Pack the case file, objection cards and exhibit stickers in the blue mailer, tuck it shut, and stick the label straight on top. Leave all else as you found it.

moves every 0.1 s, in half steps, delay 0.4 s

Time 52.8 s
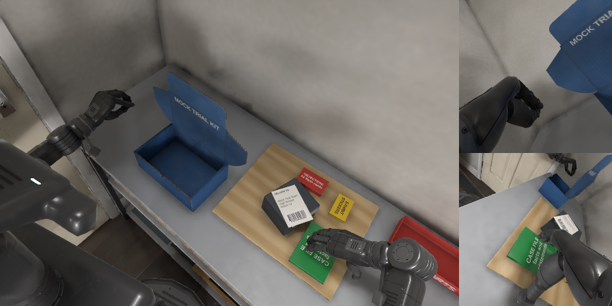C554 R577697310499600501418499557096t515480619i521614619m504614621r488615617l472612597e563665234 L427675426556550566468587462000t512458621i522453625m504450625r488449622l472447609e337684332

R501526496 Li501496501
R505516491
R510508482
R515502476
R517502473
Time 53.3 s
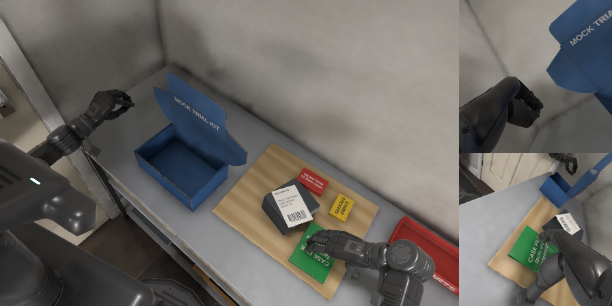C554 R577701309499600501418498557096t515480619i521614619m504614621r488615617l472612597e562667234 L427675426556550566468587462000t512458621i522453625m504450625r488449622l472447609e337684332

R519498474m500497501
R511488483
R501476498m501497501
R484476523m501500500
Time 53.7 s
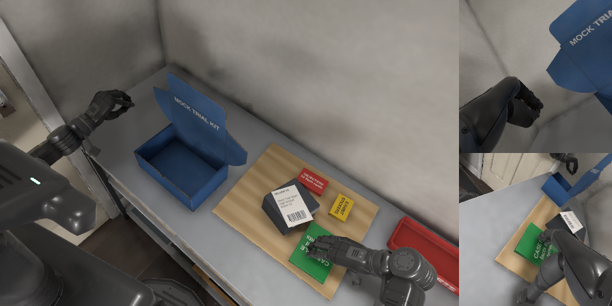C554 R580702305499600502418498557096t515480619i521614619m504616620r488615617l472612597e562666231 L427675426556550566468587462000t512458621i522453625m504450625r488449622l472447609e337684332

R472486541m500501500
R468492546
R475494537
R486496520
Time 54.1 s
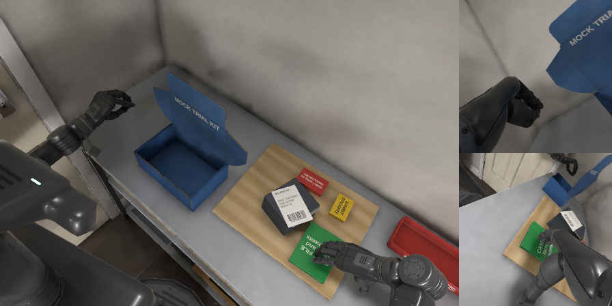C554 R581699303499600501418498557096t515480619i521614619m504613621r488615617l472612597e562664231 L427675426556550566468587462000t512458621i522453625m504450625r488449622l472447609e337684332

R495496506
hold
hold
R486502501
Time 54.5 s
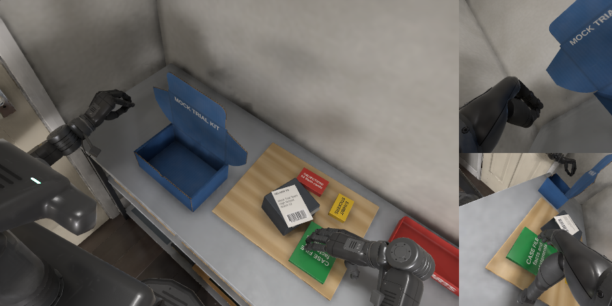C554 R575697312499600501418499557096t515480619i521614619m504614621r488615617l472612597e563666236 L427675426556550566468587462000t512458621i522453625m504450625r488449622l472447609e337684332

R472506503
R462510503
R461512504
R473516504
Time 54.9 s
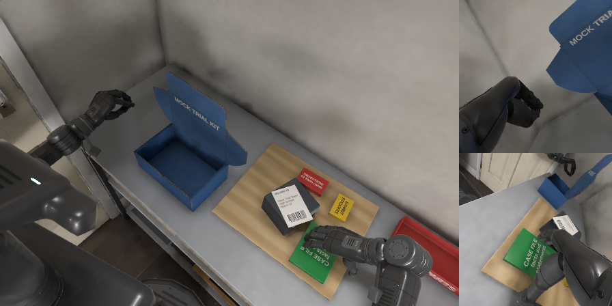C554 R575697312499600501418498557096t515480619i521614619m504614621r488615617l472612597e563667235 L427675426556550566468587462000t512458621i522453625m504450625r488449622l472447609e337684332

R489518501
R497518500
R500516500
R500510500
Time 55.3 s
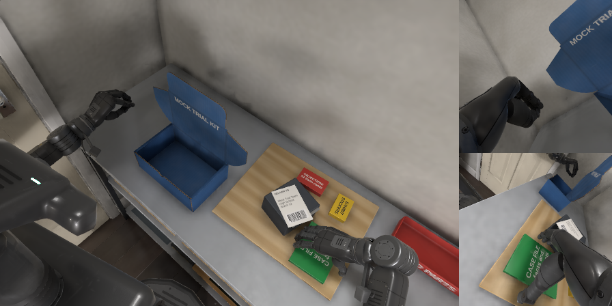C554 R567700313499600501418498557096t515480619i521614619m504614621r488615617l472612597e561669233 L427675426556550566468587462000t512458621i522453625m504450625r488449622l472447609e337684331

hold
hold
Rt500502502i500497502m500496502r500497502l500497502
Rt500504503i500495503m500494503r500495503l500495503
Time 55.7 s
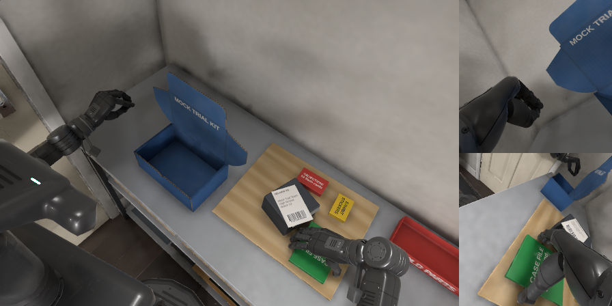C554 R567704313499600501418498557096t515480619i521614619m504614621r488615617l472612597e560670233 L427675426556550566468587462000t512458621i522453625m504450625r488449622l472447609e337684331

R500500500t500505503i500495503r500494503l500495503
Rt500506503i500494503m500495502r500494503l500495504
Rt500507503i500494503m500495502r500495502l500496503
Rr500495501
Rt500502501i500501500m500495501r500495500l500498502
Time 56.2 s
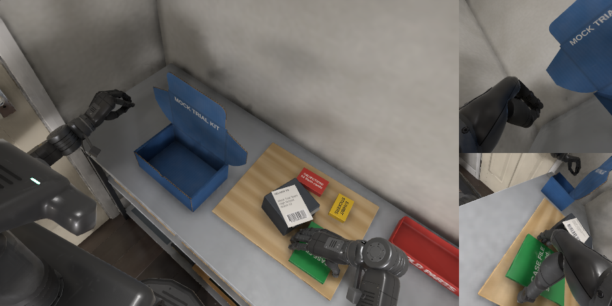C554 R567704313499600501418498557096t515483621i521610622m504610623r488610620l472607600e560670233 L427675426556550566468587462000t512458621i522453625m504450625r488449622l472447609e337684331

Rm500494501r499500500
Rr500501500
Rm500496501l500496502
Rl500495502
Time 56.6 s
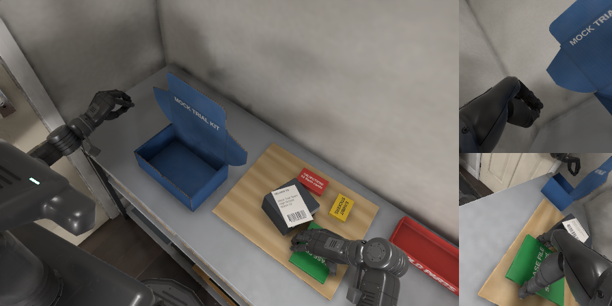C554 R567703313499600502418498557096t515486622i521607624m504608625r488605621l472603603e560670233 L427675426556550566468587462000t512458621i522453625m504450625r488449622l472447609e337684331

Rl500495502
Rl500495502
Rt500505501i500496501m500500501r500499500l499507497
Rt500515504i500491503m500497501r500498501 Li501497501
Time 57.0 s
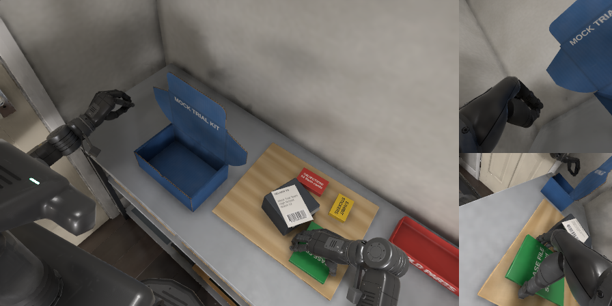C554 R567703313498600502418498557096t515486622i521608623m504606625r488606621l473599605e560670233 L427675426556550566468587462000t512458621i522453625m504450625r488449622l472447609e337684331

Rt500525505i500486504m500494501r500496501
Rt501529505i500486504m500492501r500496501
Rt501529505i499485504 Lt501500501
Rl500499500 Li500498501
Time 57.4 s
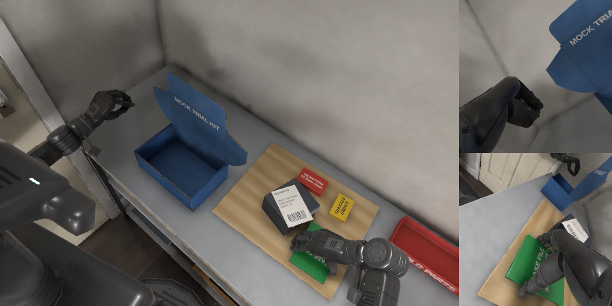C554 R567703313498600502418498557096t515487623i521606624m504606625r488606621l473598606e560670233 L427675426556550566468587462000t512458621i522452625m504450625r488449622l472447609e337684332

hold
Lt501500500
hold
Lt501499500
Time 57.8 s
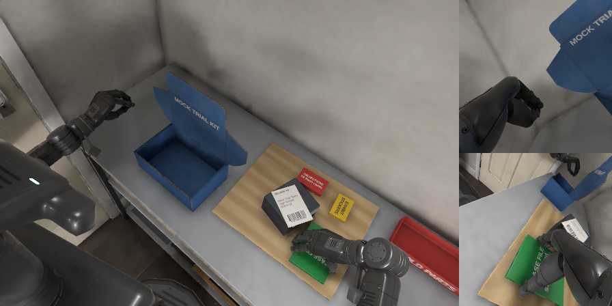C554 R567703313499600502418498557096t515488623i521606624m504605625r488605622l472600605e560670233 L427675426556550566468587462000t513458622i523450625m504450625r488449622l472447609e337684331

hold
R500502500 Li499501500
R501494498 Lt500499500
R503480493
R512460482 Lt500499500
R520442470 Li500501500
R514418473
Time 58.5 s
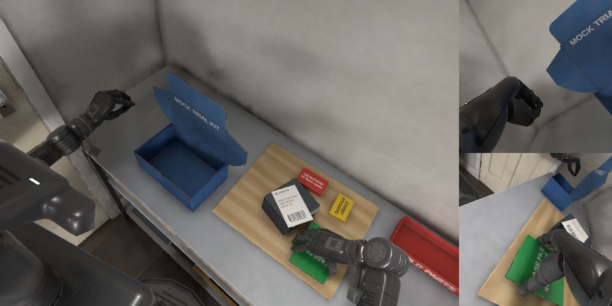C554 R567703313499600501418498557096t515489623i521606624m504605625r488605622l472600604e560670233 L427675426556550566468587462000t513458622i522450626m504449626r488449622l472447609e337684331

R501402486
R470416509500502500500t499528504i500485504r500496501
R436446528 L499500502
R413472543499502502500
